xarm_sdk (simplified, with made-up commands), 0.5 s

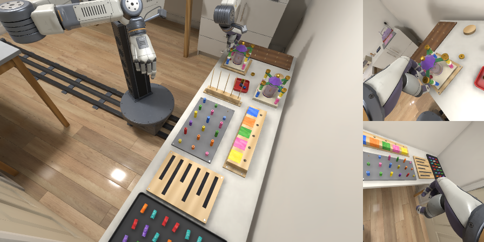R 485 -193 1010, 0 0 -100, 97 -26 0, 17, tips 15 24 125, 15 69 126, 6 43 74, -10 40 66, -22 39 60. L 468 302 918, 0 0 -100, 8 -100 0, 14, tips 15 -26 124, 15 -68 126, 7 -44 74, -10 -40 65, -21 -39 60. Base. Camera 1014 -471 1517, -44 38 -81, 61 79 4
right.set_servo_cartesian([485.0, -193.0, 1010.1, 179.9, -0.3, 75.1])
right.set_gripper_position(155)
right.move_thumb(15.2, 23.9, 124.7)
right.move_index(15.2, 69.3, 125.5)
right.move_middle(6.5, 43.5, 74.3)
right.move_ring(-9.6, 40.5, 65.8)
right.move_little(-21.7, 39.3, 59.8)
left.set_servo_cartesian([468.3, 302.0, 917.7, -179.8, 0.0, 4.5])
left.set_gripper_position(126)
left.move_thumb(15.0, -26.4, 124.1)
left.move_index(15.3, -67.5, 125.6)
left.move_middle(6.5, -43.7, 74.2)
left.move_ring(-10.1, -39.7, 65.4)
left.move_little(-21.1, -39.0, 59.8)
base.move(0.0, 0.0, 0.0)

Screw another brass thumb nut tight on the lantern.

right.set_servo_cartesian([485.1, -193.4, 1009.8, 179.9, -0.3, 75.1])
right.set_gripper_position(157)
right.move_thumb(15.3, 24.0, 124.8)
right.move_index(15.1, 68.9, 125.5)
right.move_middle(6.3, 43.2, 73.9)
right.move_ring(-9.6, 40.6, 65.8)
right.move_little(-21.5, 39.1, 59.1)
left.set_servo_cartesian([468.7, 301.5, 917.6, -179.8, 0.1, 4.4])
left.set_gripper_position(0)
left.move_thumb(15.6, -34.4, 123.4)
left.move_index(16.2, -55.1, 123.9)
left.move_middle(6.5, -43.8, 73.3)
left.move_ring(-10.2, -39.7, 65.6)
left.move_little(-20.9, -39.0, 58.8)
base.move(0.1, 0.1, 0.0)
